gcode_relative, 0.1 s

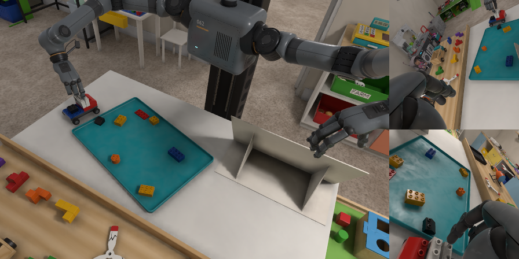R 564 -352 873, 1 3 -100, 31 95 4, 26, tips 17 15 124, 26 73 125, 6 44 75, -13 40 67. L 461 560 1161, -1 0 -100, -62 78 0, 96, tips 17 13 122, 29 -106 123, 6 -107 125, -18 -107 121. Base. Camera 1007 502 1607, -59 -36 -72, -59 80 8

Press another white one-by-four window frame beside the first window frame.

T1 G91 G1 X0.0 Y0.0 Z0.0 A0.0 B0.0 C0.0 S22.7
T1 M100 (thumb) 0.0 -2.2 0.0
T1 M100 (index) -0.2 -1.6 0.2
